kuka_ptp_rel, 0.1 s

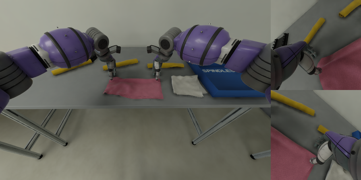R joints 122 28 -94 72 76 -70 46, 646 -121 887, -26 0 -97, 97 1 -26, 46, tips 15 16 125, 21 77 125, 4 77 126, -13 78 121. L joints 117 30 -86 72 71 -74 43, 648 134 887, -25 1 -97, -97 2 25, 46, tips 15 -16 124, 21 -77 125, 4 -77 125, -13 -78 122. Torso joints 357. Base. Head 0 46. Camera 188 0 1237, 70 0 -72, 0 -100 0

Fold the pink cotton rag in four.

R: PTP_REL {A1 0.01, A2 -0.36, A3 0.12, A4 -0.82, A5 0.16, A6 -0.02, A7 -0.51}
L: PTP_REL {A1 -0.01, A2 -0.11, A3 0.04, A4 -0.33, A5 0.04, A6 0.04, A7 -0.22}
L: GRIP(45.9)
